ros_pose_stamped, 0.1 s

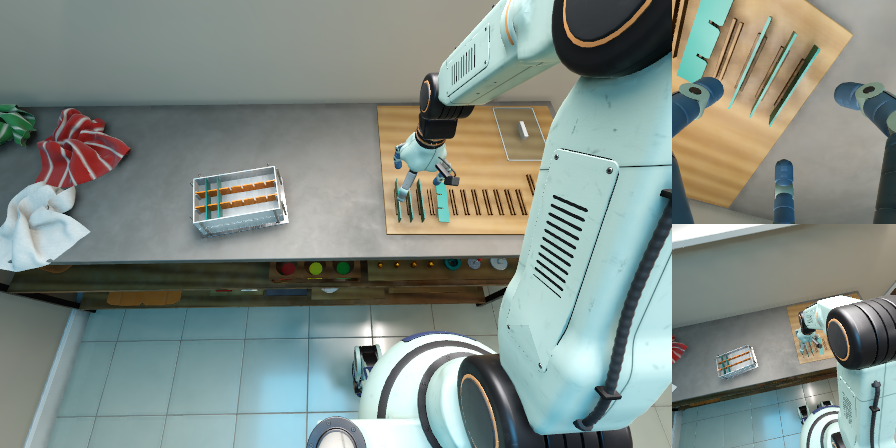R 439 21 124, 0 1 -100, 2 100 1, 94, tips 0 -60 146, 45 26 146, -46 27 147. Base. Camera 31 209 739, 43 -1 -90, -1 -100 0
pose: {position: {x: 0.4390, y: 0.0210, z: 0.1238}, orientation: {x: 0.011, y: 1.000, z: 0.004, w: 0.002}}
gripper: {position: 0.0943}
thumb: {thumb_x: 0.0000, thumb_y: -0.0601, thumb_z: 0.1464}
index: {index_x: 0.0450, index_y: 0.0260, index_z: 0.1464}
middle: {middle_x: -0.0462, middle_y: 0.0267, middle_z: 0.1466}
base: {forward: 0.0000, left: 0.0000, turn_left: 0.000}

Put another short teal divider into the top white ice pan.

pose: {position: {x: 0.4393, y: -0.0283, z: 0.1192}, orientation: {x: 0.028, y: 1.000, z: 0.000, w: -0.003}}
gripper: {position: 0.0749}
thumb: {thumb_x: 0.0000, thumb_y: -0.0522, thumb_z: 0.1464}
index: {index_x: 0.0340, index_y: 0.0200, index_z: 0.1414}
middle: {middle_x: -0.0362, middle_y: 0.0208, middle_z: 0.1437}
base: {forward: -0.0001, left: 0.0000, turn_left: 0.000}
